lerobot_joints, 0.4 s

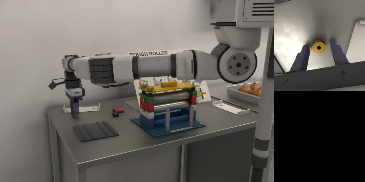R joints -17 86 93 66 -87 -86 87, 857 -171 17, 0 0 -100, 70 -71 0, 45. Torso joints 685. Base. Camera 266 776 400, 30 -92 -25, -95 -31 0
{"j1.pos": -17.4, "j2.pos": 85.7, "j3.pos": 92.5, "j4.pos": 65.6, "j5.pos": -87.2, "j6.pos": -86.0, "j7.pos": 87.0, "grip.pos": 41, "t1.pos": 685.2, "forward.pos": 0.0, "left.pos": 0.0, "turn_left.pos": 0.0}

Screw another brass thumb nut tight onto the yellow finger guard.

{"j1.pos": -17.5, "j2.pos": 85.7, "j3.pos": 92.5, "j4.pos": 65.7, "j5.pos": -87.3, "j6.pos": -86.0, "j7.pos": 87.0, "grip.pos": 0, "t1.pos": 685.3, "forward.pos": 0.0, "left.pos": 0.0, "turn_left.pos": 0.0}
